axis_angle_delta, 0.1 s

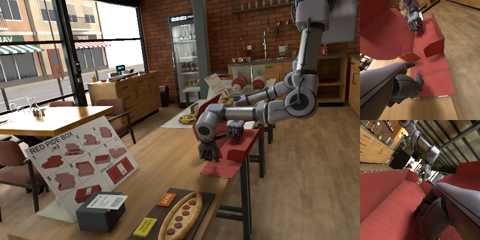R 413 -7 813, 2 46 -89, 3 89 46, 0, tips 21 44 80, 20 47 124, 5 43 74, -11 40 66, -27 37 59. L 388 352 844, -7 15 -99, -47 87 17, 0, tips 33 -78 94, 30 -142 99, 5 -40 64, -11 -38 59, -27 -36 54. Base. Camera -37 1245 1339, 51 -81 -27, -86 -50 -11

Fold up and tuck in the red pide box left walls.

right position: -0.9 -0.3 -1.3; rotation: -0.97 0.23 0.09 1.1; thumb: 0.0 0.0 0.0; index: 0.0 -0.5 -0.2; middle: 0.0 0.0 0.0; ring: 0.0 0.0 0.0; little: 0.0 0.0 0.0
left position: -3.3 3.8 -0.1; rotation: -0.63 -0.39 0.67 6.1; thumb: 0.0 0.0 0.0; index: 0.0 -0.2 -0.3; middle: 0.0 0.0 0.0; ring: 0.0 0.0 0.0; little: 0.0 0.0 0.0
base: 0.0 0.0 0.0
